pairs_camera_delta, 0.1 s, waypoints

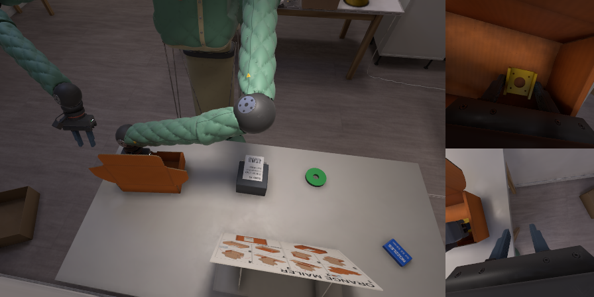R -551 -21 1021, 1 81 58, -100 -3 5, 40. L -347 94 1089, 2 68 74, -100 -2 5, 62. Base. Camera 959, -3 -57 -82

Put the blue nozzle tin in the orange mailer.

R: position x=+0 y=+0 z=+0 | L: position x=-1 y=-11 z=-16 rotation rx=-0.1 ry=-0.1 rz=+0.0 | base forward=+0 left=+1 turn_left=+0.0
